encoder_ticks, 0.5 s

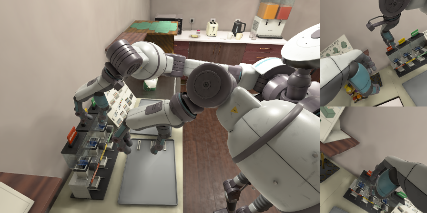R joints 112 19 -68 78 -127 96 -120, 868 -10 448, 6 1 -100, 98 -18 5, 21, tips 21 37 153, 33 78 155, 9 79 154. L joints 125 54 -80 109 76 -77 46, 715 187 492, 16 -3 -99, -97 20 -16, 50, tips 21 -23 153, 34 -93 154, 9 -93 154. Torso joints 519. Base. Camera 727 517 867, -15 -79 -59, -98 18 1
3327,2269,1272,2933,600,3135,685,21,21,37,153,33,78,155,9,79,154,3475,2660,1142,3288,2912,1172,2566,50,21,-23,153,34,-93,154,9,-93,154,519,0,0,2048

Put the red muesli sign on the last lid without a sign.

3329,2270,1275,2942,609,3147,690,21,21,37,153,33,78,155,8,79,154,3476,2660,1142,3289,2912,1172,2566,50,21,-23,153,34,-93,154,9,-93,154,519,0,0,2048
